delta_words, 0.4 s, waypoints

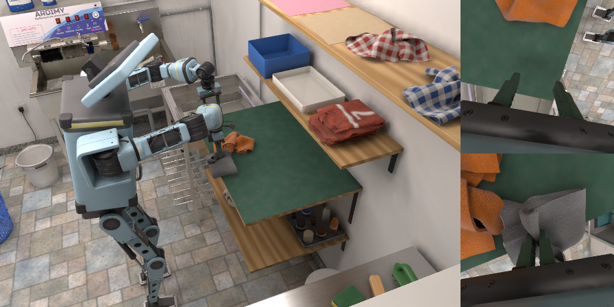R -111 1164 1408, 11 95 -28, 28 -30 -91, 8. L -148 1048 1653, 7 100 3, -95 8 -30, 57. Base. Camera 2092, -3 64 77, 100 5 0

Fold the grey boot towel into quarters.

R left 1 away 3 tipaway 3 tipleft 1 open 40 L right 0 tipaway 0 B500500500
